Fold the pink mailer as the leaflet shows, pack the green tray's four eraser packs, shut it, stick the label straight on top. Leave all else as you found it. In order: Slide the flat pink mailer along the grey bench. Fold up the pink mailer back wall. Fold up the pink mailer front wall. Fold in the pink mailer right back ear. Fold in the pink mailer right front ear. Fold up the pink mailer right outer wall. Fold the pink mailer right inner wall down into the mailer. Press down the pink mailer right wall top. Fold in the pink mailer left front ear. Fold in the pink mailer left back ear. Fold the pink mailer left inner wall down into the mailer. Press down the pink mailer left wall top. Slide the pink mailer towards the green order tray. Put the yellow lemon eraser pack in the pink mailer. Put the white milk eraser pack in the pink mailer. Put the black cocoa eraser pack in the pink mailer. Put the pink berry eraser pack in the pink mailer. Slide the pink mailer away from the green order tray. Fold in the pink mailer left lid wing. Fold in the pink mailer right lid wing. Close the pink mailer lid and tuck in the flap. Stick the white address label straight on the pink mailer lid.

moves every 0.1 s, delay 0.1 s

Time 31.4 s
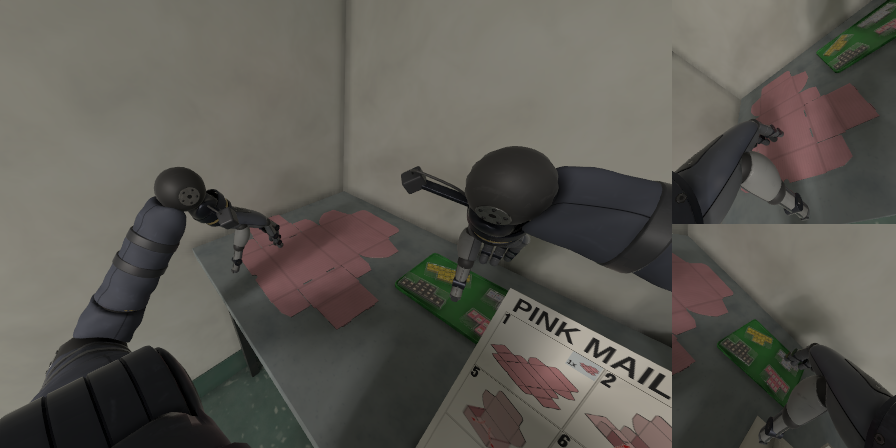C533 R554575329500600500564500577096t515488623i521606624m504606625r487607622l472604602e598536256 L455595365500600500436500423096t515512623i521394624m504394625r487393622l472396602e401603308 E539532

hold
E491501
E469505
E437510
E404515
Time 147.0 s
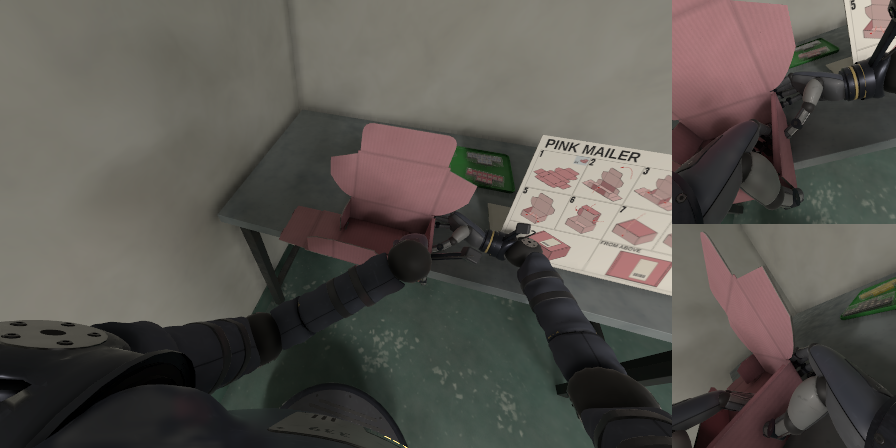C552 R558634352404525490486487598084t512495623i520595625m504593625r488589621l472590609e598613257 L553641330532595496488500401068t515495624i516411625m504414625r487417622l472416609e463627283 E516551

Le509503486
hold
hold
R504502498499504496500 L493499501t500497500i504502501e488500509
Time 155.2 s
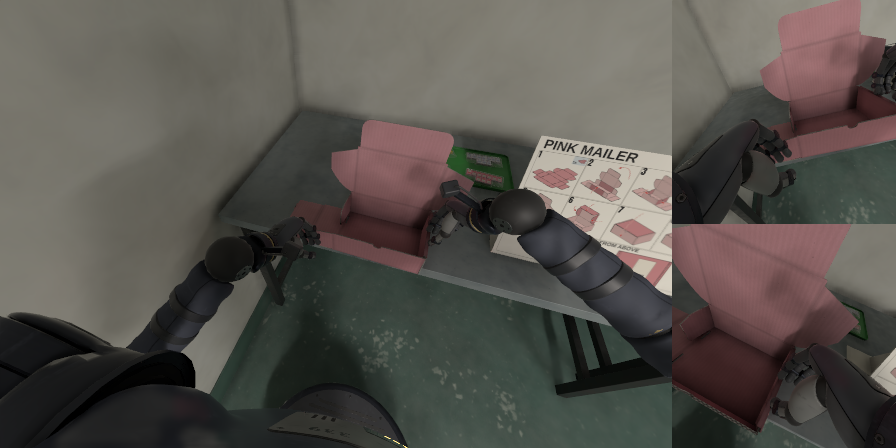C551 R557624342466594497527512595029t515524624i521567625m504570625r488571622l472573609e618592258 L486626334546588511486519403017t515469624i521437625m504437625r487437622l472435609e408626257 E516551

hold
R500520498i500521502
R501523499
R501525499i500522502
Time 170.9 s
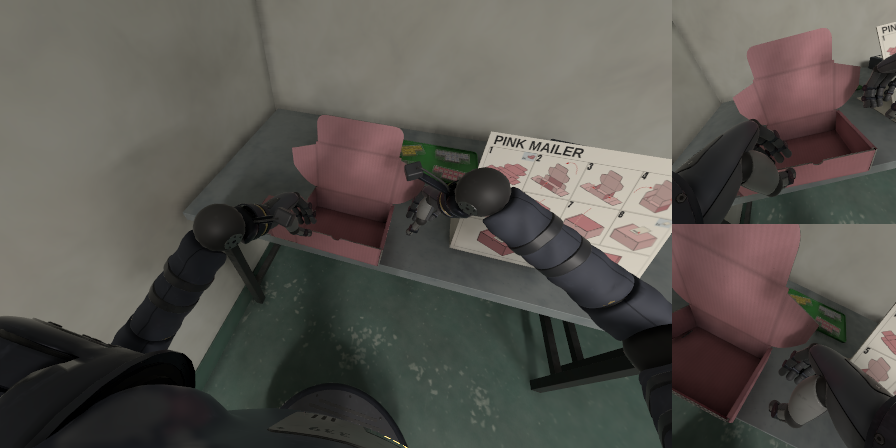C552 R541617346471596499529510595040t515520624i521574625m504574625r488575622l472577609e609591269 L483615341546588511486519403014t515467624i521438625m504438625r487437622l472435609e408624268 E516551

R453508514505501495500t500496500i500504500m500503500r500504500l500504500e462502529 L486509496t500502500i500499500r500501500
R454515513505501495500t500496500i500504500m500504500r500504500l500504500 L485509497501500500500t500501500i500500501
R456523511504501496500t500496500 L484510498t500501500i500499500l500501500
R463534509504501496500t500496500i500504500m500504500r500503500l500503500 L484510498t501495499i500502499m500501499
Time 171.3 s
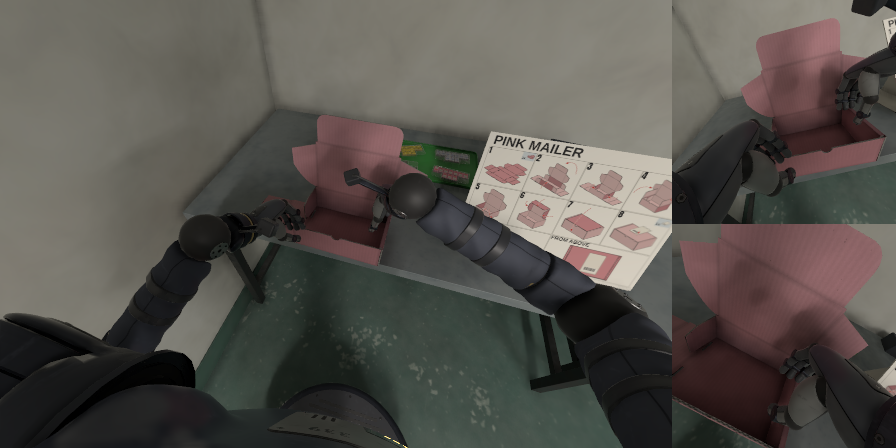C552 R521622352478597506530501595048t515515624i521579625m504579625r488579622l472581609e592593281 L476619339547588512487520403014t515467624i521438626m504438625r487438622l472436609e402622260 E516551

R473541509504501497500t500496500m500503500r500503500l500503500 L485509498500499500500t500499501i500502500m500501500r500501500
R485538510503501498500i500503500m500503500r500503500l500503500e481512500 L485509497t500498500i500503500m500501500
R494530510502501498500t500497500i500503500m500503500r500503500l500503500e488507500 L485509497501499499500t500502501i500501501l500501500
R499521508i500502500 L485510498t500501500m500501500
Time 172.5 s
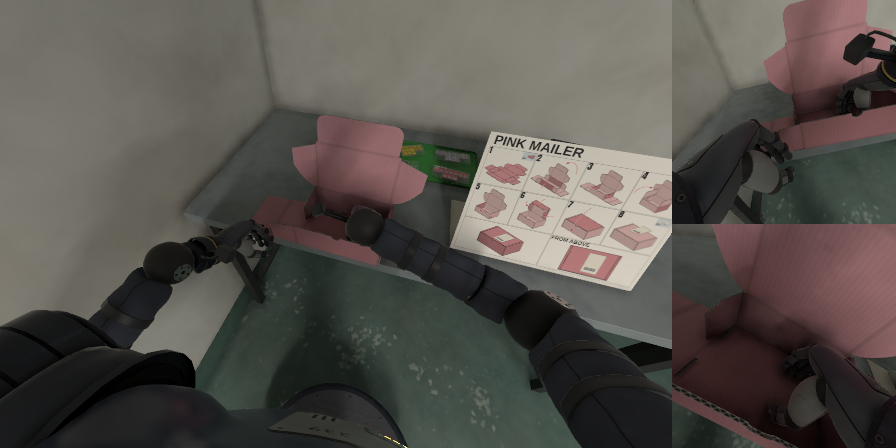C552 R510643356484598510531496595053t515516624i521584625m504584625r487585622l472587609e578601283 L457632337547587514489521403010t515466624i521442625m504440625r487441622l472439609e391613240 E516551

R495504483500499500500t500489501 L486515502t500500501m500502500r500501500
R496507486t499488500e503503496 L490513503t500497500i500502500m500500499
R497510490500499500500t499488500 L495509504t500502500i500499500m500499500
R499511493t499487500 Lt500501500i500500501m500500501
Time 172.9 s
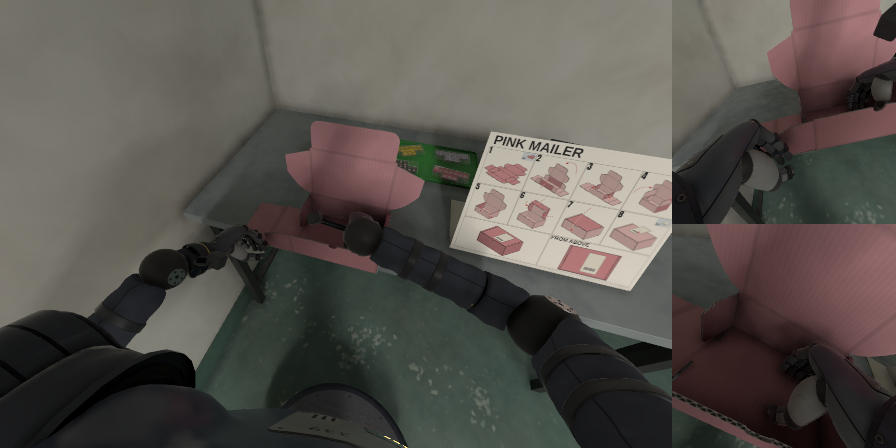C551 R508643351483598510530495595054t516516624i521584625m504584625r487585622l472587609e579603281 L452638338548586515490522403005t515462624i521443625m504442625r487442622l472439609e389610237 E516551

Rt499484500 Li500499500
Rt498482500 Lm500501500
R499510496500500499500t498480500
Rt498479499
Rt498478499
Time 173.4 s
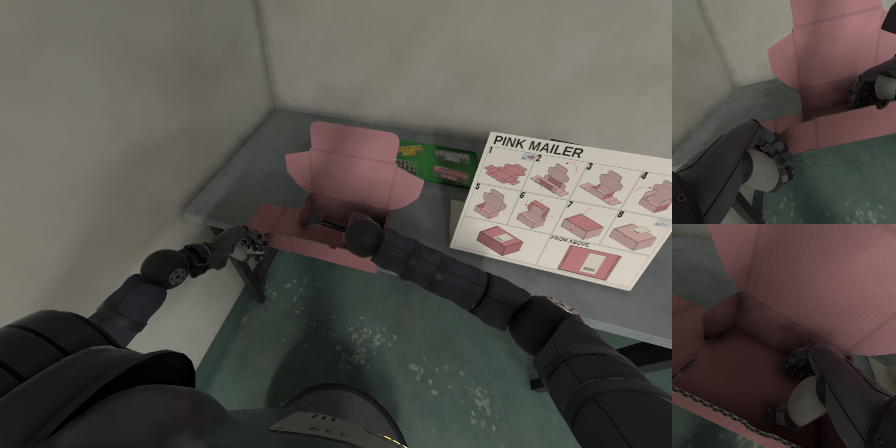C551 R508643351483598510529495595053t516516624i521584625m504584625r487585622l472587609e579603281 L452638338548587515490522403007t515464624i521443625m504442625r488442622l472439609e389610237 E516551

Rt498481499
Rt498490500i500499500
Rt499509500i500495500m500498500 L500501501
Rt500523499i500490500m500496500
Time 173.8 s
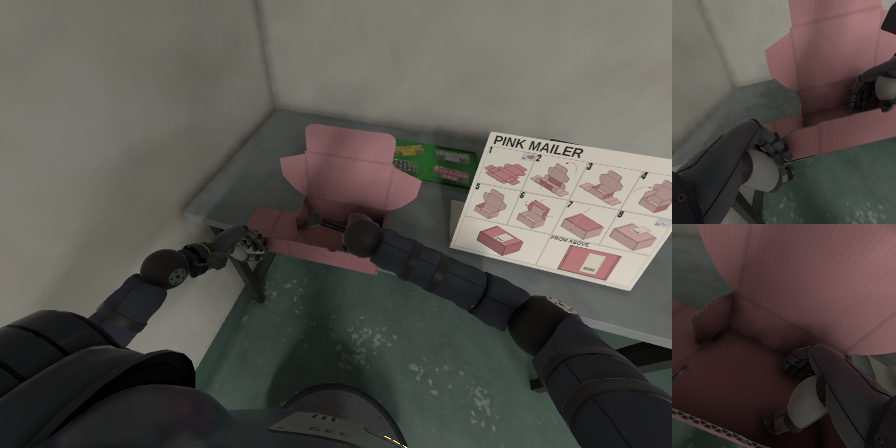C551 R508643350483598510529496596067t516502624i521584625m504583625r487585622l472587609e579603281 L452638339548586515490522403007t515464624i521443625m504442625r488442622l472439609e389610237 E516551

Rt501535496i499485498m500492499
Ri499489499m500493499
Rt500521498i500499500m500498500
Rt499501500i500506501m500503501
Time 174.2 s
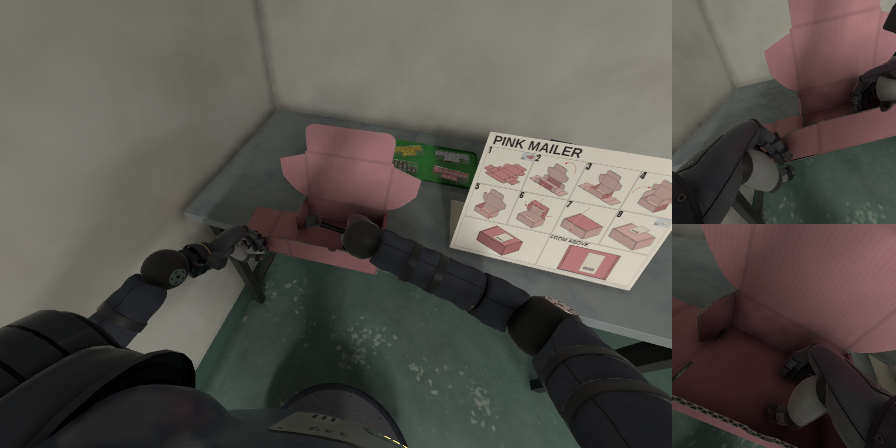C551 R507643350483598509529496596035t517524623i520570624m504577624r488585621l472587609e579603282 L452638339548586515490522403007t515464624i521442625m504442625r488442622l472439609e389610238 E516551

Rt498484503i501507501m500502502r500495501l500493500 L500500502
Rt498474502i500512500m500511502r499502501l500501500 L501501503
Rt498471502m500512502r499504501l500502500
Rt498469501m500513502
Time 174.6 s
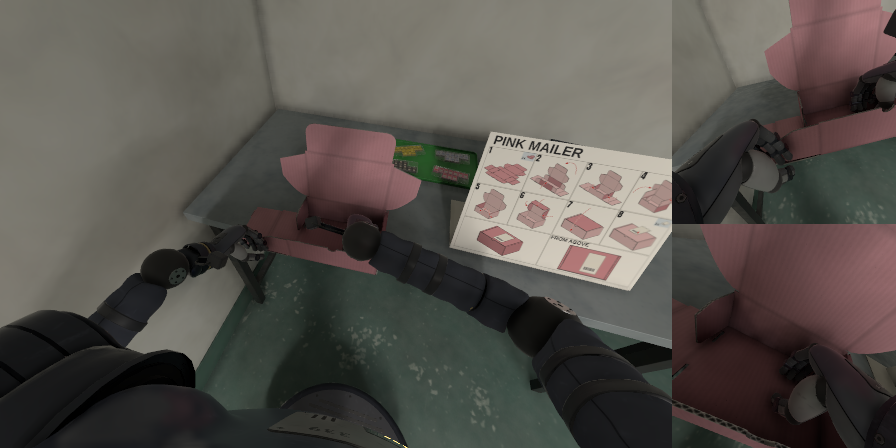C551 R507644350484598511529494595034t516528623i521578625m504577624r488581621l472583610e579603281 L452639339548586515490522403007t515464624i521442625m504442625r488442622l472439609e389610238 E516551

Rt498470500i500502500m499509501
Rt497471499m500503500
Rt497474498m500497499 L502500505
Rt496477497m500495499 L510501520498500500500
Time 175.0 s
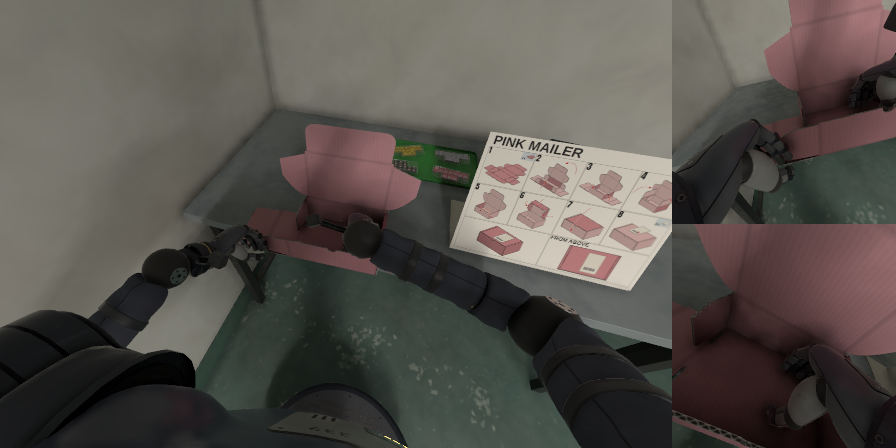C551 R508643351483598511529495595061t517511624i521585625m504590626r487585622l472587610e579603281 L452639339548586515490522403007t515464624i521443625m504442625r488442622l472439609e389610238 E516551

L516501532497501499500
Rt496489498m500496500 L516501531497501499500i500499501
Rt496496499r501499500 L513501524498501498500
Rt497503500m500497501 L515501521498500497500i500498501
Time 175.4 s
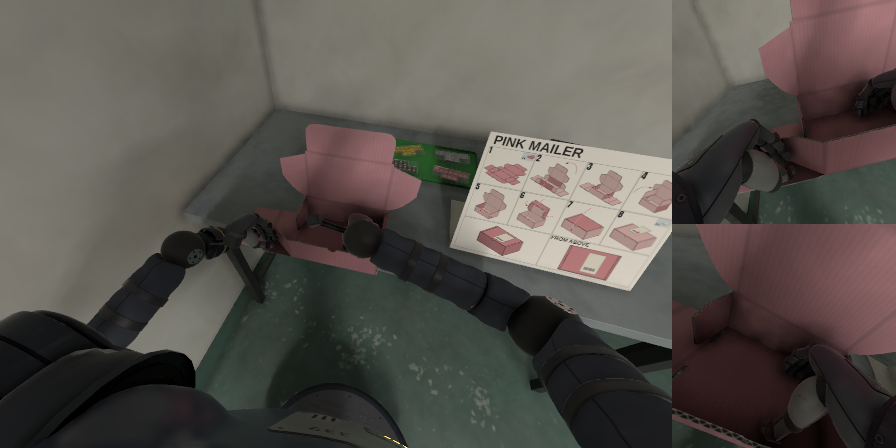C552 R508643350483598510529495595077t515493622i521585625m504586625r487585622l473587610e579603281 L457639349549586511489519402006t515464624i521443625m504442625r488442622l472439609e392615251 E516551

Rt497506500 L518500520498500497500i500499500m500501500r500501500l501501500
Rt497508500 L522500514498499496500
Rt497512500m500495500 L523501504499499495500t500495500i500505500m500505500r500505500l500505500
Rt497512500 L522502492500498495500i500504500r500505500
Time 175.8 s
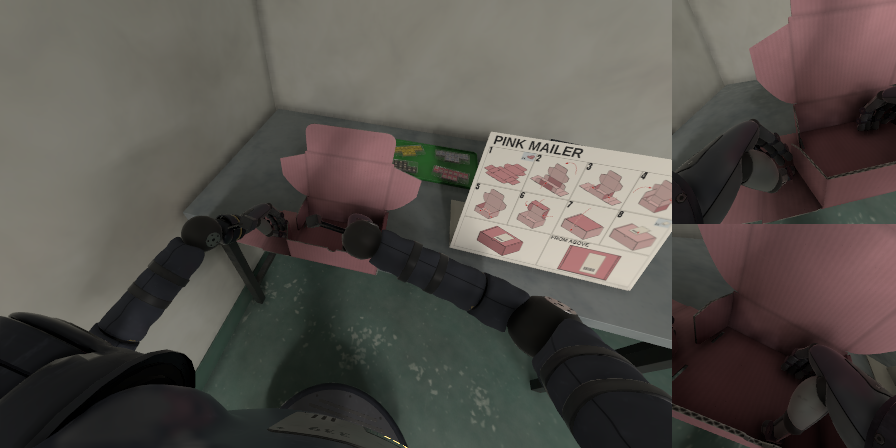C551 R507643350483598510529495595075t515495622i521585625m504587625r488585622l473587610e579603281 L465639357553584509490517402006t515464624i521443625m504443625r488442622l473440609e397619261 E516551

Rt497511500m500494500 L520503485501497496500i500505500m500505500r500505500l500505500
Rt498509500 L522505484505495499500i500503499m500501500r500505500l500505500
Rt498508500 L524505487508493503500t502489496i499511496m500503498r500502500l500503500
Rt499507500m500496500 L525502494509493505500t503477490i499515494m500506497
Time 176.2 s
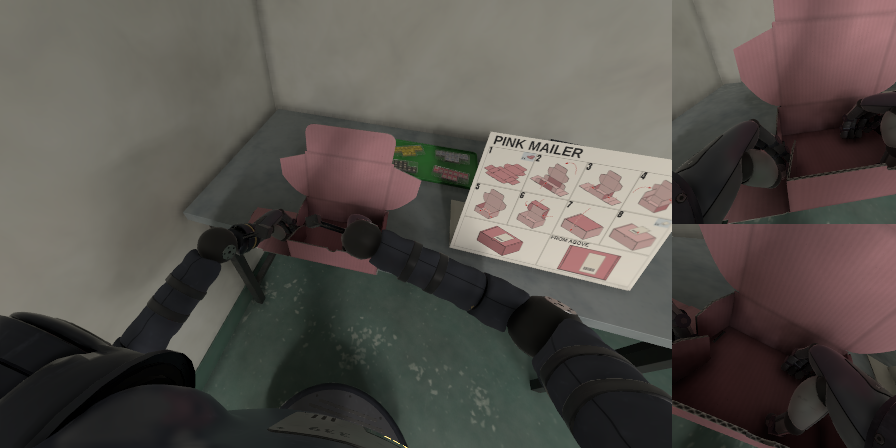C551 R507643350483598510529496596065t513504623i521585625m504585625r488585622l473587610e579603281 L474640352557581514495520402000t514458624i521446626m504448625r487448622l472446609e406625254 E516551

L524501499508494505500t506468482i498519491m501509495
Rt503505500 L515501500t506471483
Rt504506501m500498501 L502497500502498502500t506473484m501508496
Rt504507501m500499501 L488481503502498503500t505475486
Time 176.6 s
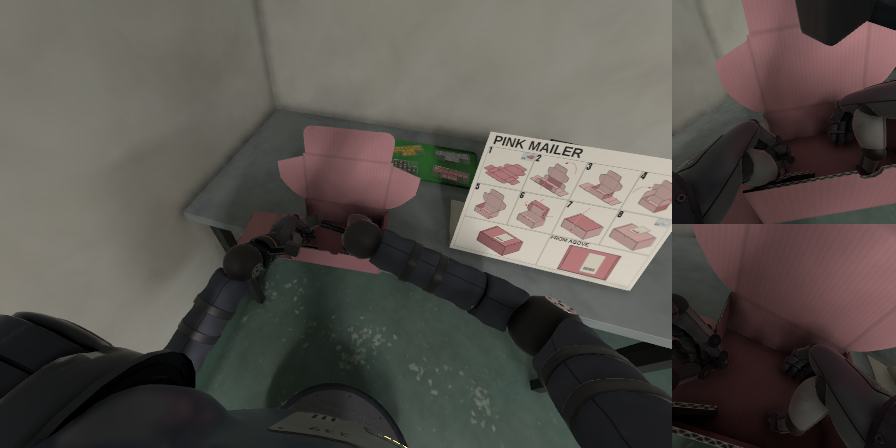C551 R507643350483598510529496596062t511507623i521585625m504583625r488585622l473587610e579603282 L482640351551582526501530405000t514451621i523449625m504449624r487449622l472448609e419631248 E516551

Rt505507501 L482464507502497503500t505477487i496517492m500508496l500499500
Rt506508501m500500501 L484456510501498502500t503486493i497511495m500504498r500498500l500498500
Rm499500500 L484463510500501501500t502502501i498501499m500498500r500496500l500495500
Rt507508501m499501500 L473484505497505500500t501511503i499495500m500495501r500494500l500495500
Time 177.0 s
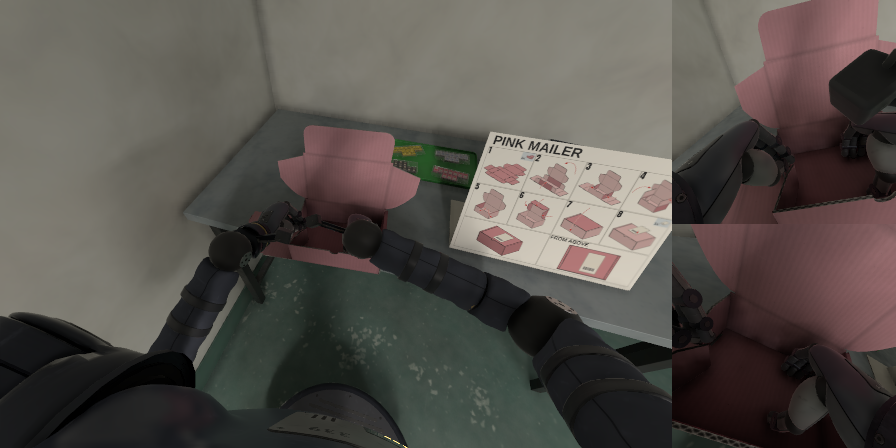C551 R507643350483598509529496596061t512507624i521585625m505583626r488585622l473587610e579603282 L476627353547583530503532405000t514451621i523449625m504449625r487449622l472447609e416630254 E516551

Rt507509501 L461502501494509498500
L455509500493511496500
Rt507509500m499502500 L455510500493511496500e452465493
Rt508509500 L457510500493511496500e461466495
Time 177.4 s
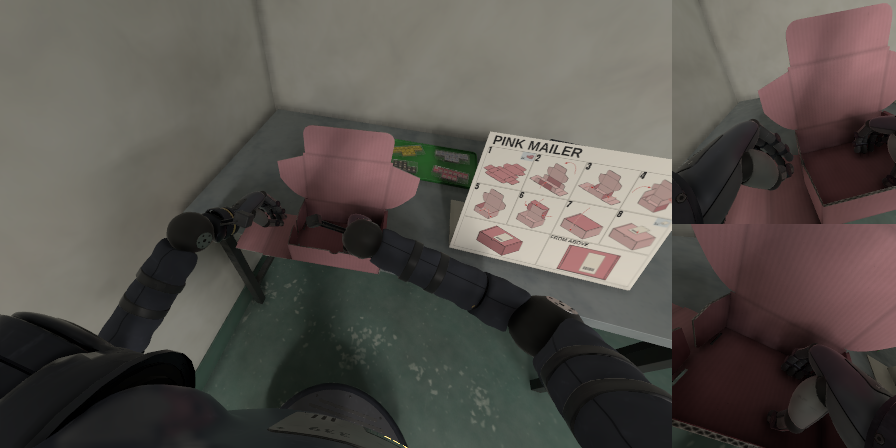C551 R508643350483598509529496596061t512508624i521585625m504583625r488585622l473587610e579603282 L462624353552583519493526404002t515461624i522444625m504444626r487443622l472442609e398620256 E516551

L463508501494510496500e471473497
Rt509509501 L478504501496506497500
hold
Rt509509501m500502501
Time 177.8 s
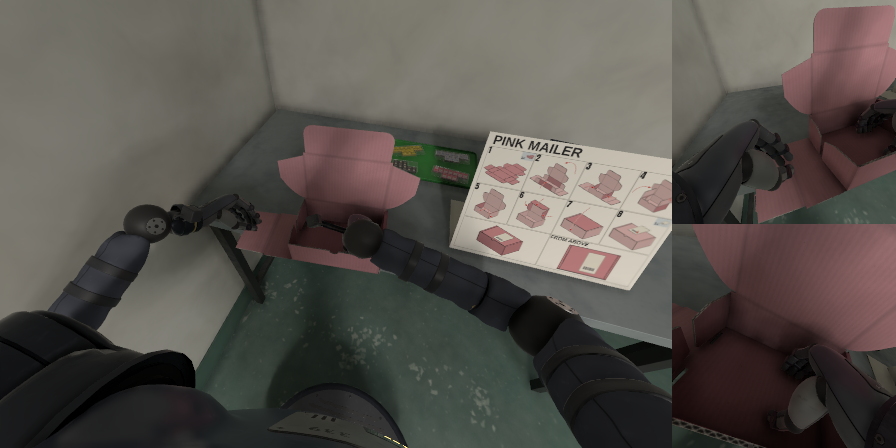C551 R508643350483598509528496596060t514509624i521585625m504584625r488585622l473587610e579603282 L447627352558582505481519404003t515462624i522444625m504444626r487443622l472442609e386609254 E516551

hold
Rt504505500
Rt501503500
Rt499501500
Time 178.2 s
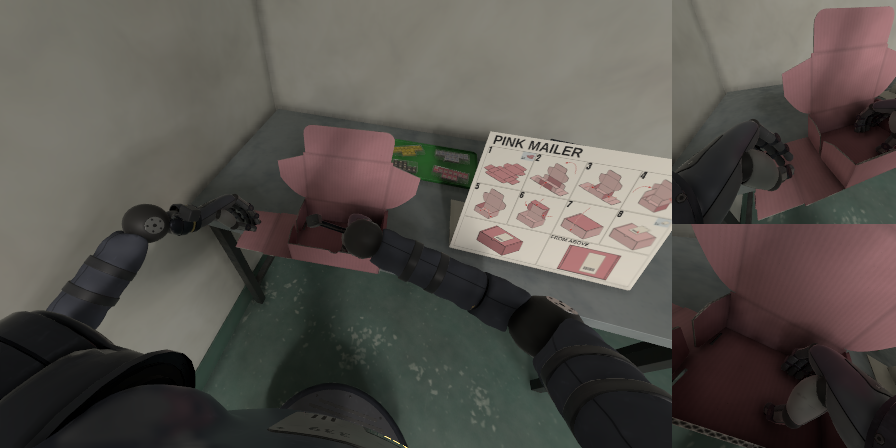C551 R507643350483598509529496596054t521515625i521585625m504584625r488585622l473587610e579603282 L447626352558582504481519404003t515462624i522444625m504444626r487443622l472442609e385608254 E516551

Rt498500500 L500502501
Rt497499500
Rt496498500m500503500
Rt495497500
Rt494496500
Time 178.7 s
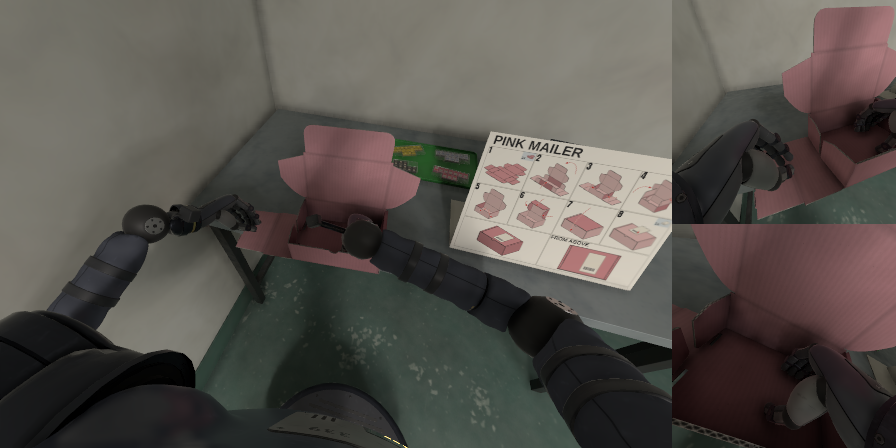C551 R507643350483598510529495596055t520514624i521585625m504584625r488585622l473587610e579603281 L447627352558582504481519404003t515462624i522444625m504444626r487443622l472442609e385609254 E516551

Rt494495500m501502501
Rt493495500
Rt492494500
R502510499t491494500
Rt491493500
Rt491493500
Rt490492500 Lt500502500i499499500m500499500r500499500l500498500
Rm500501500 L498504499504502497500t500504500i499497500m500497500r500497500l500496500
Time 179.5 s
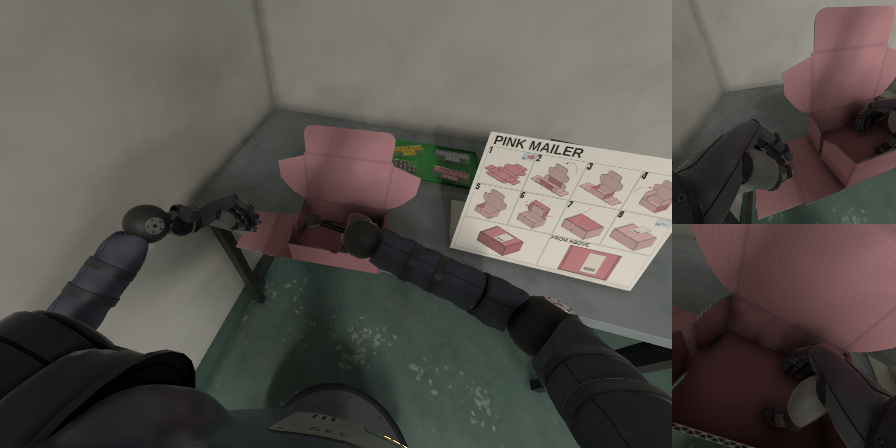C551 R507643350483598510530495595057t518513624i521585625m504585626r488585622l473587610e579603281 L447627352558582504481519404003t515462624i522444625m504444626r487443622l472442609e386609254 E516551

Rt489491499 L493510497509505493500t500502500i500499500m500499500r500499500l500498500
Rt489491499 L489515495512507490500t500505500i500495500m500495500r500495500l500495500
Rt488491499 L488515495513507489500t501501500i500498500m500499500r500499500l500499500
Rt488490499m499500500 L489515496513507489500t501506500i500493500m500494500r500494500l500494500
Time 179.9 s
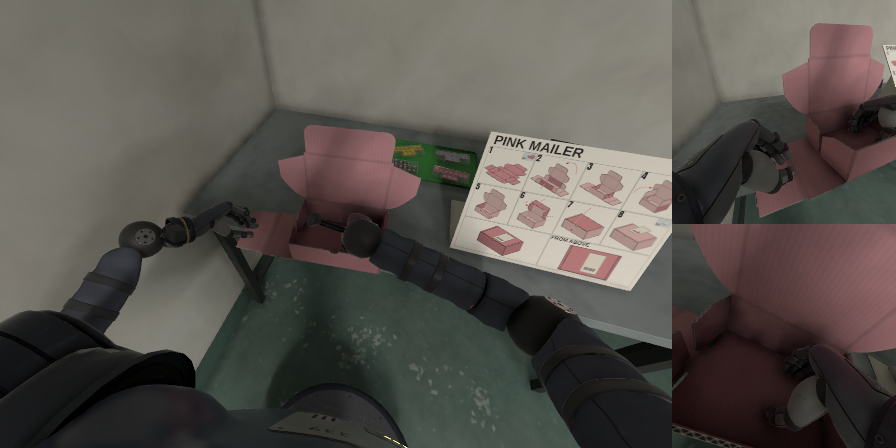C551 R507643350482598510530496595058t517512624i521585625m504586625r488585622l473587610e579603281 L445630350565575509477531408009t514465624i521442625m504441626r487441622l472438609e389612248 E516551

L490515496513507490500t500501500i500499500m500499500r500499500l501499500
Rt488490499m500499500 L491516496513507490500t500507500i500493500m500493500r500493500l501493500
L490517496513507490500t500502500i500499500m500499500r500499500l500499500
Rt492493499 L490517497513507490500t500508500i500493500m500492500r500493500l500493500
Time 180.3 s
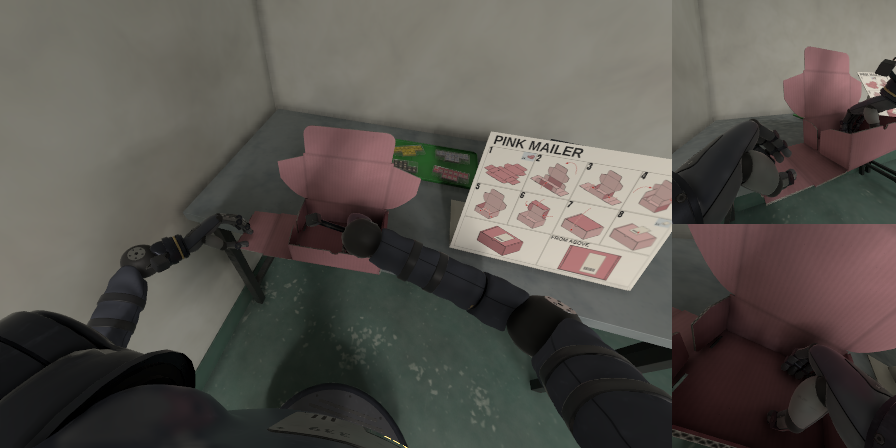C551 R507643350483598510530496595062t512508624i521585625m504585625r488585622l473587610e579603282 L440637348579559516475554420020t515471624i521435625m504435626r487435622l473432609e400621245 E516551

Rt494495499 L491517499513507490500t500501500i500499500m500499500r500499500l500499500
Rt495495499 L492517501512507490500t500508500i500492500m500492500r500492500l500492500
Rt496496499 L493516503512507491500t500501500i500499500m500499500r500499500l500499500
L498513511511506492500t500508500i500492500m500492500r500493500l500493500
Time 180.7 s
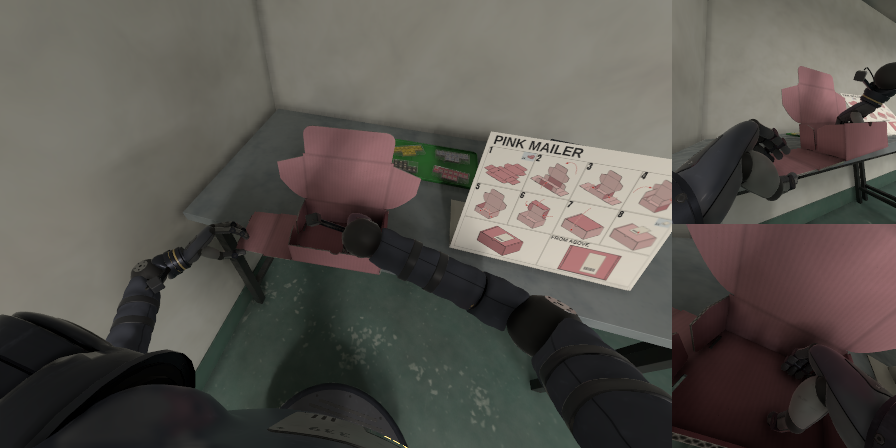C551 R507643350483598510530496595063t511506624i521585625m504585625r488585622l473587610e579603282 L436643348589543517478572434032t515476624i521430625m504430626r487429622l472427609e409626251 E516551

Rt497497500 L506509522509504493500t500501500i500499500m500499500r500499500l500499500
Rt498498500m500499500 L508499523506503495500t500507500i500493500m500493500r500493500l500493500
Rt499499500 L506487515502503496500t500501500i500499500m500499500r500499500l500499500
L502477505500502497500t500506500i500495500m500495500r500495500l500495500
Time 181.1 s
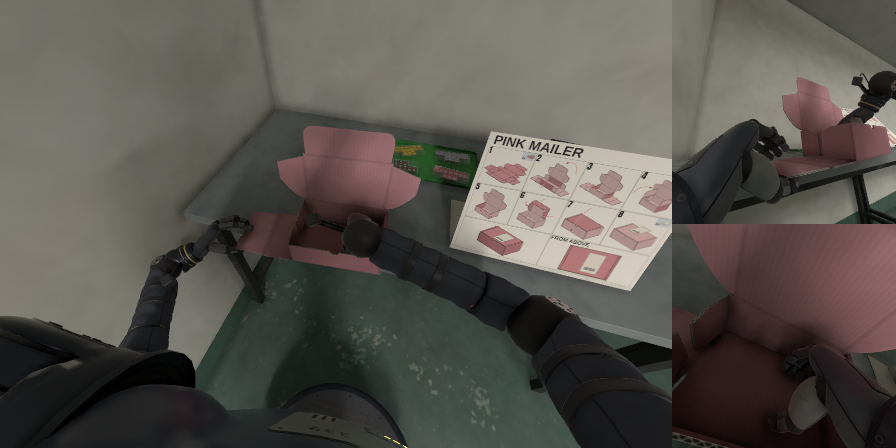C552 R507643350483598509529496596063t512506624i521585625m504585625r488585622l473587610e579603281 L438644355593532517482582445042t515481624i521425625m504425626r487424622l472422609e413627266 E516551

Rt500500501 L502471499499501498500t500501500i500499500m500500499r500499500l500499500
Rt500501501 L505466498498500498500t500505500i500496500m500496500r500495500l500496500e495500485
Rt501501501 L510462499497500497500t501502500i500499500m500499500r500499500l500499500e495500486
Rt501501501 L514462501497500496500t501504500i500496500m500496500r500496500l500496500e499501488
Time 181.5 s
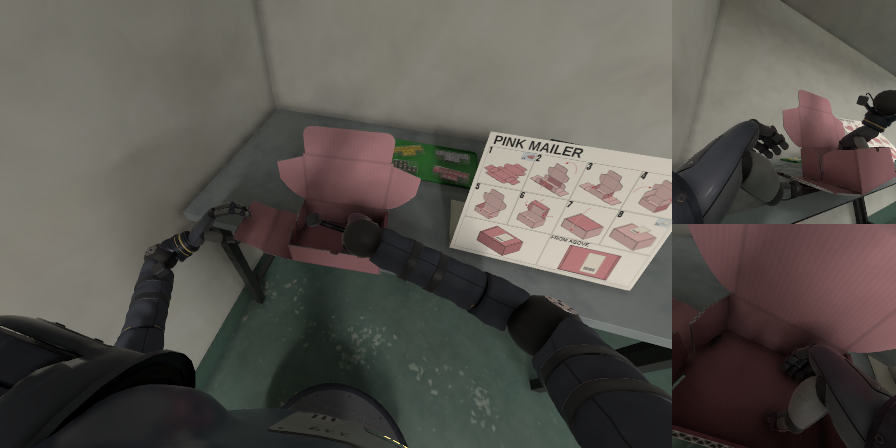C551 R507643350483598509529496596062t512507624i521585625m504585625r488585622l473587610e579603282 L440631355595529515484581444050t514486625i521422625m504422625r487421622l472419609e412627264 E516551

Rt502502501m499499501 L518463503498499496500t502502500i500498500m500498500r500499500l500498500e502502491
L524467504497499497500t502502500i500497500m500497500r500498500l500498500
L529471504495499497500t502500500i500499500m500499500
Rt502502500 L534478503492499497500t501499500
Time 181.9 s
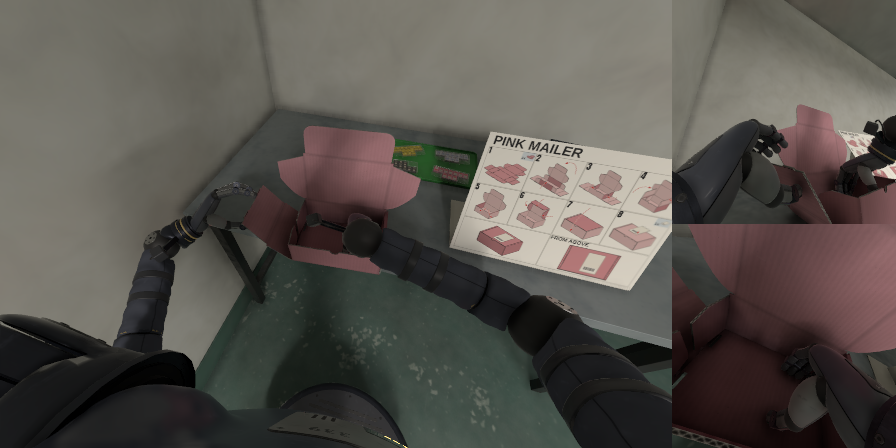C551 R507643350483598509529496596062t513508625i521585625m504584626r488585622l473587610e579603282 L447617355596525514488580441057t515491624i521419625m504419625r487419622l472416609e412628261 E516551

Rt503502500 L538485502491500498500t501498500i500501500m500501500l500501500
Rt503503500 L540491503490501499500t500496500i500502500
L541496503489502500500t500490500i500504500m501503500r500501500l500502500
Rt504503500m500500499 L541505502489502501500t500484498i500508499m501504499
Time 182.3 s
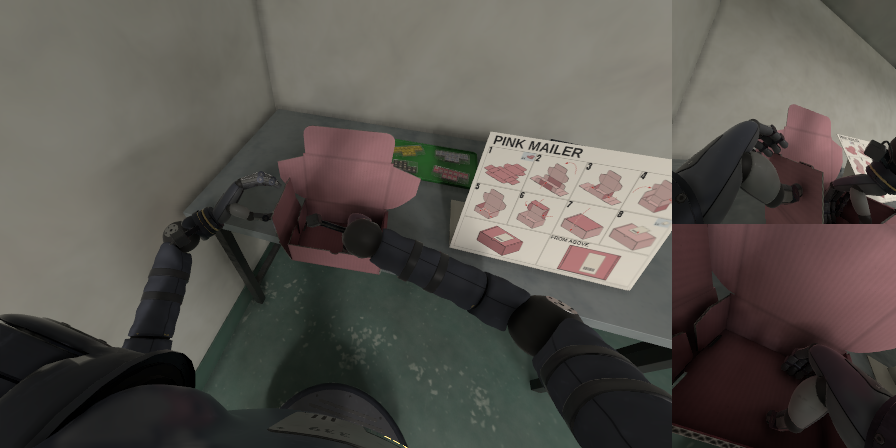C551 R507643350483598510529496596062t513508624i521585625m504584626r488585622l473587610e579603282 L465609356596524510489571430055t515489624i521420625m504419625r487418622l472417609e414629259 E516551

L540514502489501502500t501481497i500510499m500506499r500502500e502500501
Rt504504501 L531525503490500502500t500503500i500498500m499500500e504501501
Rt503505501i500499500m500499500r499499500 L518535506492499502500t499511502i500495501m500498501e507503501
R502502499501500499500t502506500i500497500l500499500 L508530506495499502500t498517503
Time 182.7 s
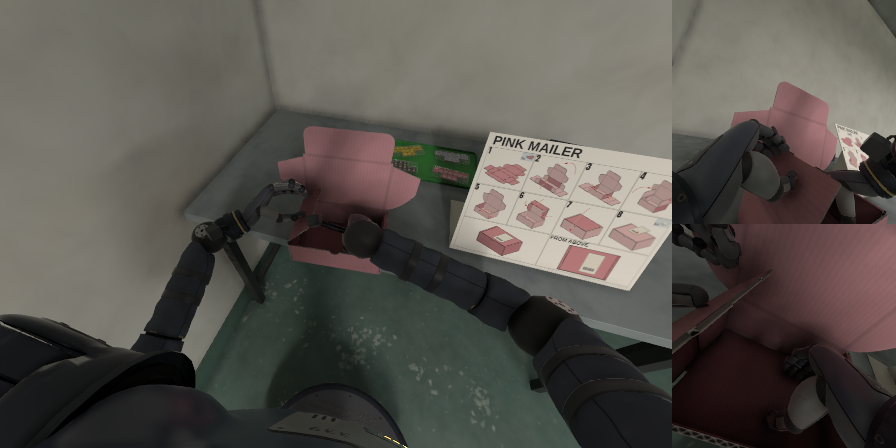C551 R507643350483598509529496596061t514508624i521585625m504584625r488585622l473587610e579603282 L479616357596528504486559420035t517474623i521425625m504423625r487420622l472418609e415629260 E516551

R502491499t501510500i500495500m500498500r500498500l500497500 L503515504t497515501
R495476500502499500500t500516499i500492500m500496500 Lt496512500
R484462499501497500500t499500500i500499500m500499500l500500499 Lt496510500
R474458501500496500500m500498500r500498500l500499500e482481520 Lt495507500
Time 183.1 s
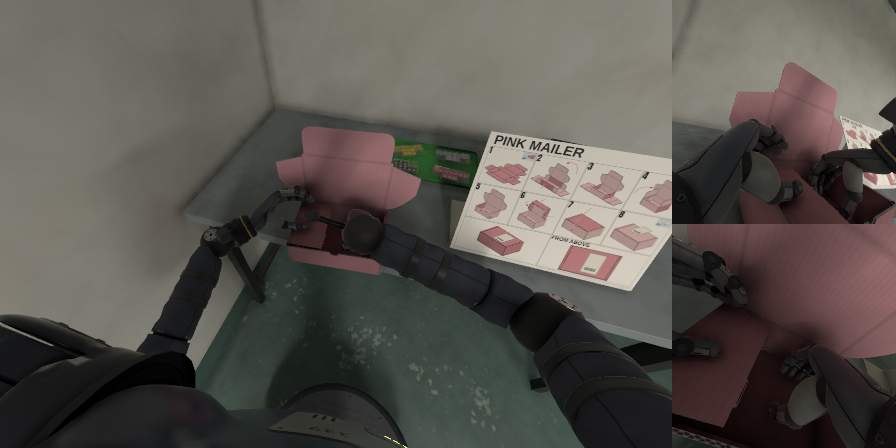C552 R506637349483598510527495596045t515520624i521578625m504582625r488583622l473584610e579601282 L481621357596529504486556418051t517487625i521422626m504421626r487420622l472418609e417629260 E516551

R467458508499497500500t500494500i500501500m500498500r500497500l500497500e474477523
R467471511498497500500t500498500l500497500e471480520 Lt495503499
R470488510498497501500t500501500l500499500e476480516 L498501500t496502499
R480506507498498501500t500503500i500499500r500498500l500499500e488483511 L499501500t495501499
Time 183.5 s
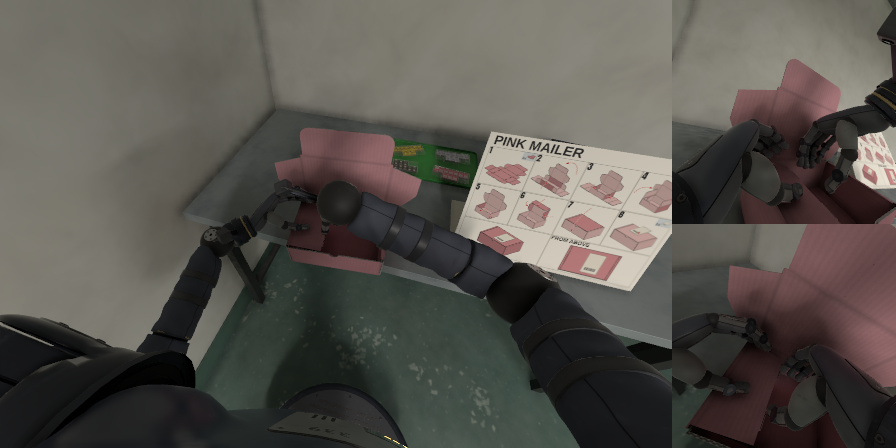C552 R493622352483598507523497597050t515515624i521579625m504580625r488580622l473582609e570593290 L481621357596529504486556418053t516489625i521422626m504421626r487420622l472418609e417629260 E516551

R492519504499500501500t500501500r500499500l499500500e498490505 L501502500t496500499
R499521502499501502500m500499500l500499500e504497501 L497500500497501500500t496500499
R501514501t500499500e504497501 L488496499493502500500i500499500m500499500
Re504495502 L475492501488503500500
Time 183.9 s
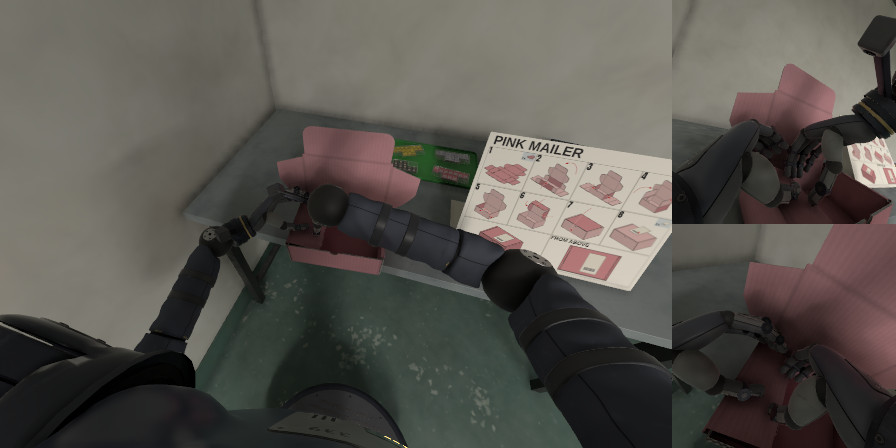C552 R489628353481598505522500597048t515516624i521579625m504579625r488579622l472581609e566588293 L480621357595530502485553417052t513488624i521422626m504421626r487420622l472418609e415629260 E516551

Re503493503 L464489504484504500500t501499501r500499500l500499500
L465505506484504500500t503498501i500499500
Re501492503 L473529507485503500500
L485530505490502499500
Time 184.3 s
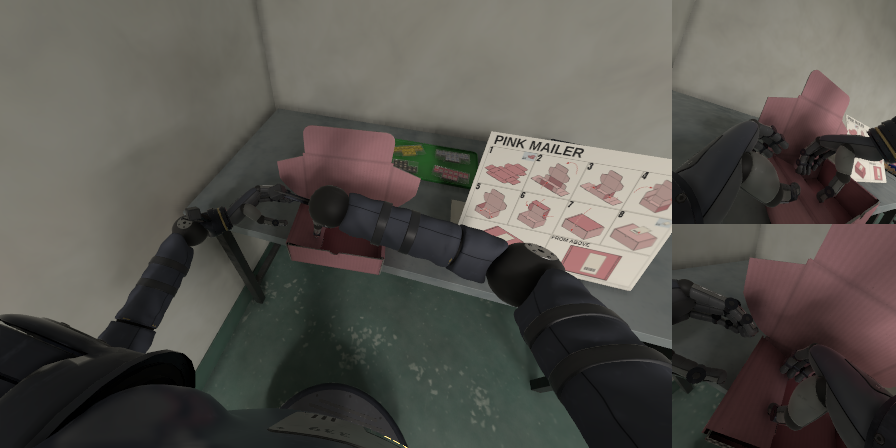C552 R489629353481598505522500597047t515516624i521579625m504579625r488579622l473581609e568586294 L467621358595529490480534408052t514487625i521421626m504420626r487420622l472417609e404622263 E516551

Rt499498500 L495514502
Rt499499500
Rt499499501
hold
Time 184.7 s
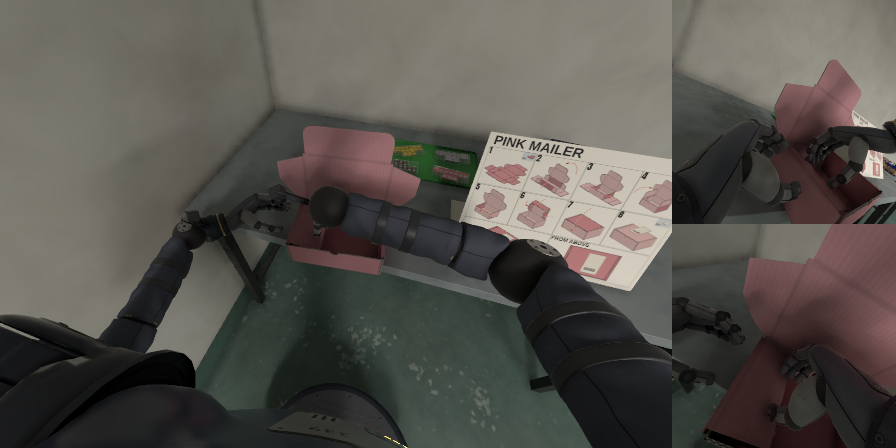C552 R489629354481598505522500597048t515515624i521579625m504579625r488579622l473581609e568584295 L464627359595527487480528406052t515487625i521420626m504420626r487419622l472417609e404622265 E516551

R500501500
hold
L500499499
hold
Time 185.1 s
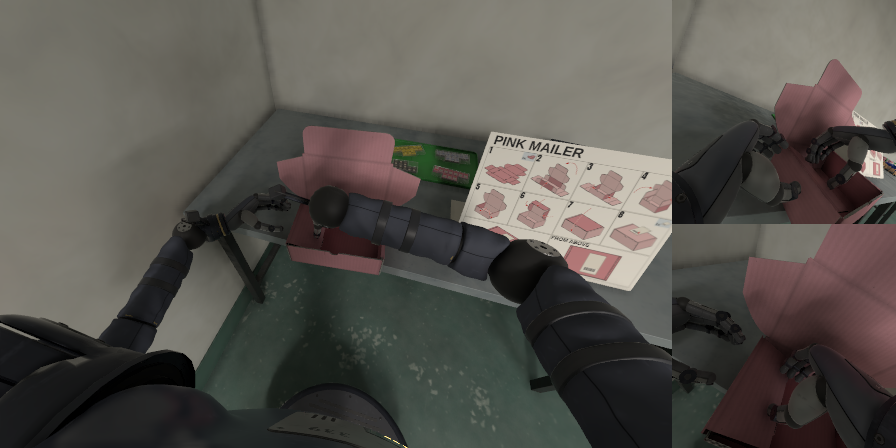C552 R489629353480598505522500597048t515515625i521579625m504579625r488579622l473581609e568584295 L464627359595527487480528406052t515487625i521420626m504420626r487419622l472417609e404622265 E516551

hold
L501512500496501500500
Rt500499499 L502522501493501500500
L507520500492500500500
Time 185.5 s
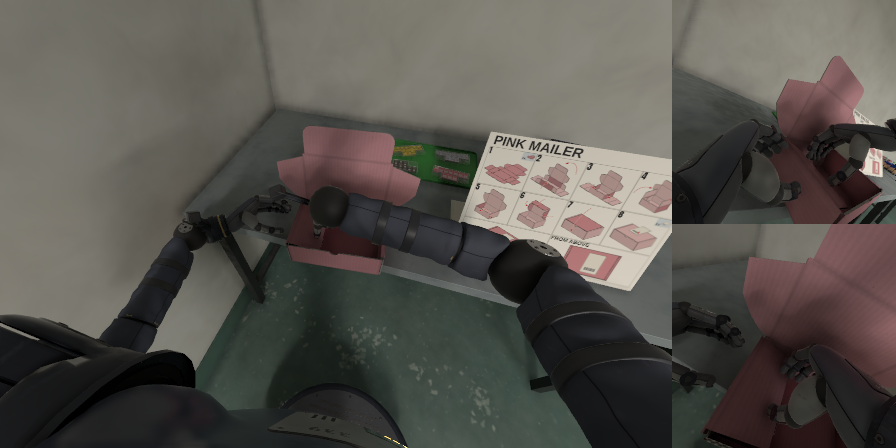C552 R489629354480598505522500597048t515515625i521579625m504579625r488579622l473581609e568584295 L464631359595527486479525405052t515487625i521420626m504420626r487419622l472417609e404622265 E516551

Ri500499500m500499500 L512514498492499500500
L513508498492498499500
R500501500501500501500 L510505498493498499500
L505502499496499500500
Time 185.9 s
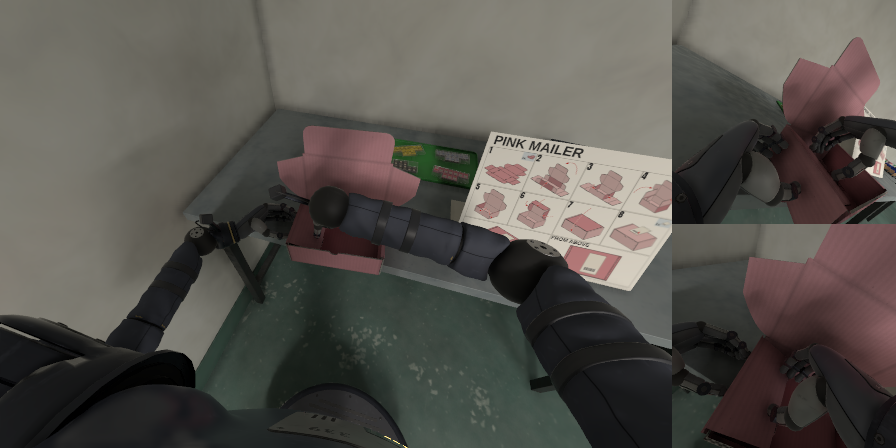C552 R489629353481598505522500597048t515515624i521578625m504578625r488579622l473581609e568584295 L468636358596525484480515403052t515487625i521420626m504420626r487419622l472417609e405623265 E516551

R499501500
Rt500500501i501500500
Rt501501501
R499502500500501500500i501500501
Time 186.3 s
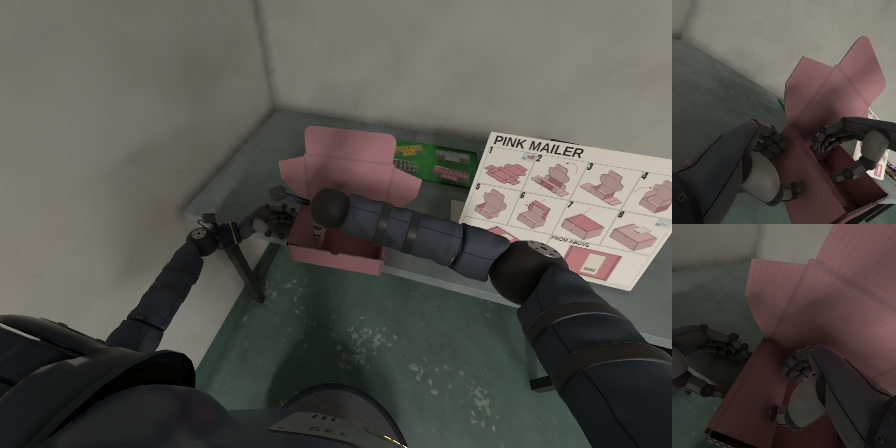C552 R489629354480598506522499597048t514515624i521578625m504578625r488579622l473581609e568585295 L469636358596524485481511402052t515487625i521420625m504420626r487419622l472417609e405623265 E516551

R497510500500502501500
R493519501501503503500t501501500r500499500l500499500 L500500500
R490523502501503504500
R489522502500503504500i499500499
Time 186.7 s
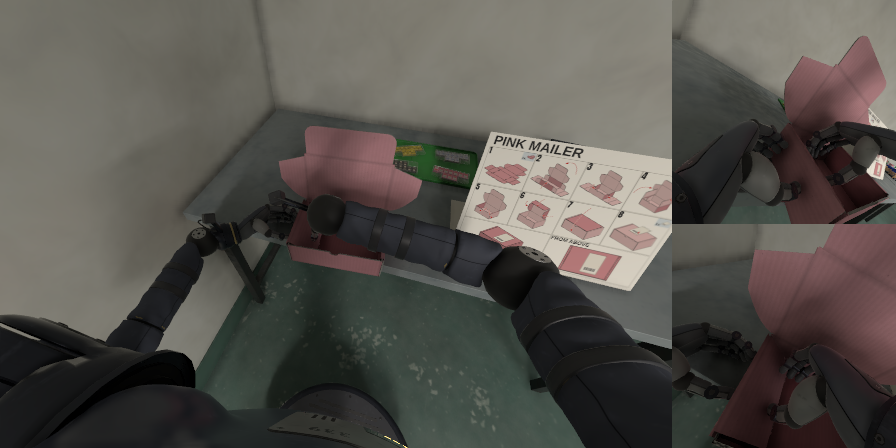C552 R487633354478597507525499597047t515516625i522578626m504578625r488579622l473581609e567587294 L469636358596524484481511402052t515487625i521420626m504420626r487419622l472417609e405623265 E516551

R487517503500502503500e488507498 L501500500500501500500
R486512503501501503500e488504499 L503500500500503500500
R488505503501501503500e491503499 L507500499499504501500
R490502501501501504500i501500500e494503499 L511500498499506501500
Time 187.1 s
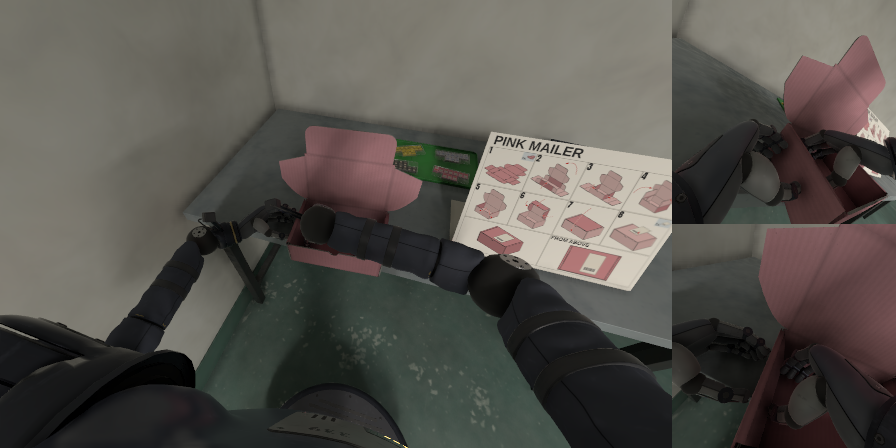C552 R482640355473596509529499596047t513516625i519577625m504578625r488578622l473580609e562591293 L469636358595524482479511403052t515487625i521420625m504420626r487419622l472417609e405623266 E516551

R486503501501500504500t503500500i502500501 L514500498500507501500
R483504501501499504500t504500500 L516501497500508501500
R485504500501498504500 L516502495499507501500
R489503500501498504500t504500500i504499501 L513502496499505501500
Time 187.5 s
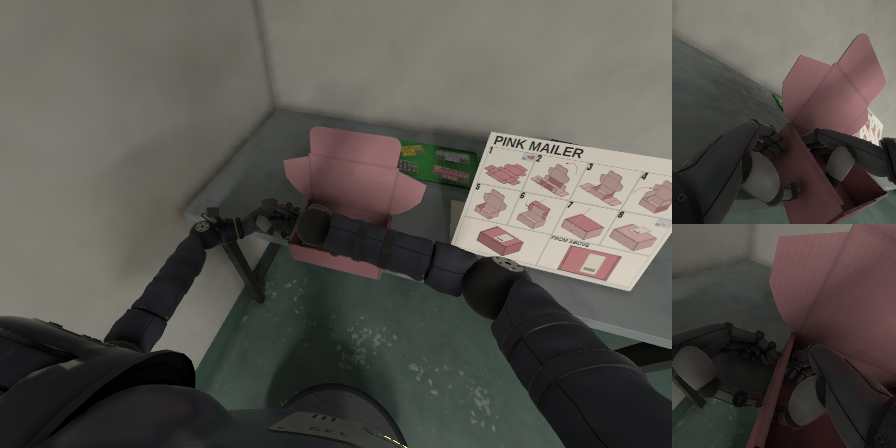C552 R479641356470595511531499595047t514517624i517579625m504578625r488578622l473580609e560592292 L472636359594525477473511404052t515487625i520419625m504420626r487419622l472417609e405622269 E516551

R489502499i505498501 Li502502501
R487503499i506498501
R486503499t505499500 L511502494500505500500t501500500
Ri507498500 Li503502501
